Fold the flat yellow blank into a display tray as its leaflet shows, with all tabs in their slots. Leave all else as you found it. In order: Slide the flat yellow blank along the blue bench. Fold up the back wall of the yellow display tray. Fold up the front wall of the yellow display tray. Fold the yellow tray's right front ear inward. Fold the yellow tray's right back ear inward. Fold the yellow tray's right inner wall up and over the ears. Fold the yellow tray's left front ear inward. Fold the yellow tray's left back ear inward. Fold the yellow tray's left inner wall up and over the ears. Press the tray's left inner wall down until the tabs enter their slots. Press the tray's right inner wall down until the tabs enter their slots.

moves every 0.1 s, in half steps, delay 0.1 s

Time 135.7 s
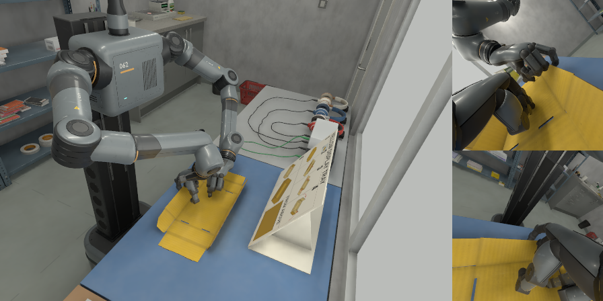C534 R483673429503599486445513583035t517512612i527583613m506544575r487540567e426591381 L503675437492587451537548579000t524456581i523453624m506456575r487460567e512613560

R500488454
R503484440
R512482439i500495499
R521486450
R529492464
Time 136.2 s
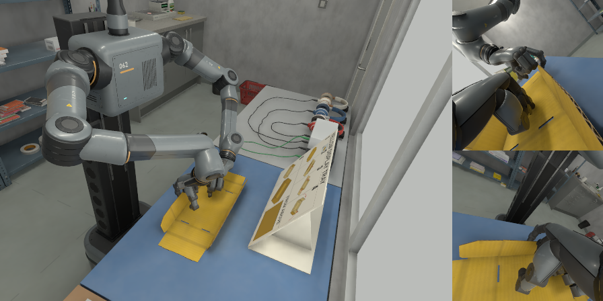C534 R484669417503599486445513583035t517512612i527582613m506544575r487540567e422588379 L503675437492587451537548579000t524456581i523453624m506456575r487460567e512613560

R538500475e527498510
R546508478 Li499512494
R542516482
R533520487i500495499
R521514492
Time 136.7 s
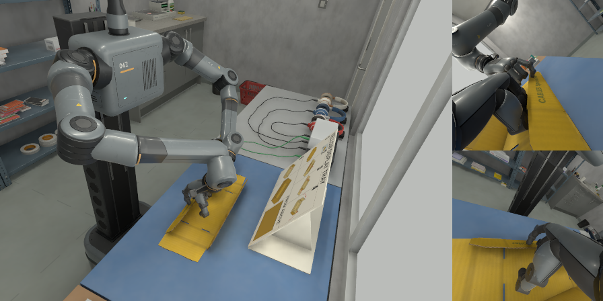C534 R493670412502599487445512583034t517512612i527581613m506544575r487540567e428589382 L503675437492587451537548579000t524456581i523454624m506456575r487460567e512613560

hold
hold
R508506497i500495500 L503528506
R508498497
R505472492
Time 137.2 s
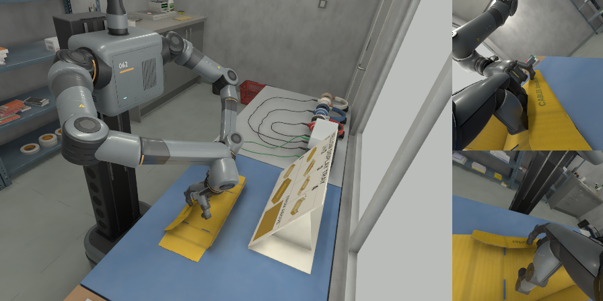C534 R494671411502599487445512582035t517512612i527582613m506544575r487540567e430590383 L503675437492587451537548579000t524456581i523453624m506456575r487460567e512613560

R497450486500506500500
R486446481502522500500i500497500
R478456474502538502500i500502501e454470476 L502528504
R476476472502552504500i501504501e448472477
R480490472502562504500
